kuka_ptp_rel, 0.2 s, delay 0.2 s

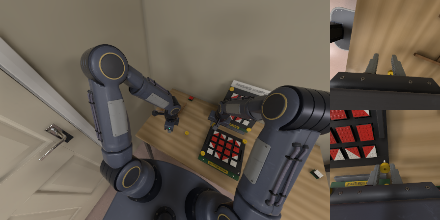R joints -27 46 -23 100 -14 31 31, 508 -132 886, 16 -3 -99, 15 99 -1, 25. L joints -11 31 6 122 -37 39 -35, 366 122 908, -1 0 -100, 99 14 -1, 32. Torso joints 540. Base. Camera 42 27 1546, 56 22 -80, 37 -93 0

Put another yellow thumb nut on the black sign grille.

R: PTP_REL {A1 0.00, A2 0.13, A3 -0.02, A4 0.06, A5 0.01, A6 -0.19, A7 0.04}
R: GRIP(14.9)
